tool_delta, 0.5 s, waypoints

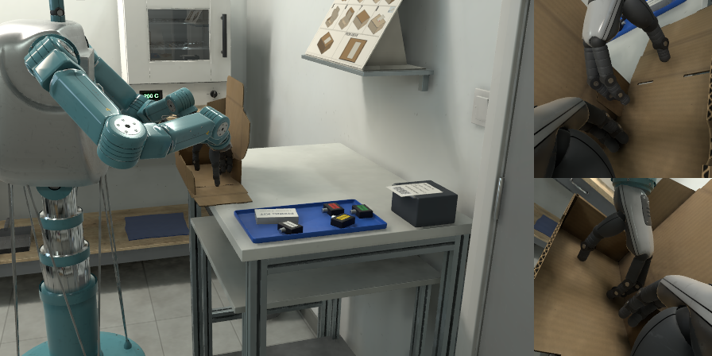R -123 490 1561, 3 99 14, 20 -14 97, 75, tips 15 2 124, 21 92 126, 4 92 125. L -169 505 1671, 1 100 0, -92 1 39, 65, tips 14 -6 124, 21 -86 125, 4 -86 125. Base. Camera 1442, 0 30 95, 100 -1 0

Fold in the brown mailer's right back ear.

R500463494500501491501i500500500m500501500 L499502513499500500485t501496500i500500500m500501500 B500500500
